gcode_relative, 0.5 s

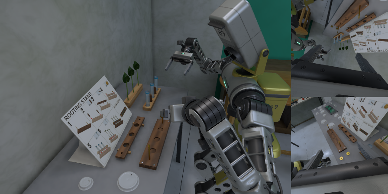R 350 -175 287, 38 75 -55, 89 -46 -1, 110. L 306 314 352, 28 -77 -57, 95 31 4, 110. Base. Camera 303 831 722, 19 -83 -52, -98 -20 -4

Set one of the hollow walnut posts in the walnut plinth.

T1 G91 G1 X0.2 Y0.8 Z0.0
T2 G91 G1 X-0.9 Y1.2 Z0.3
M100 (base) 52.9 -3.4 -5.5
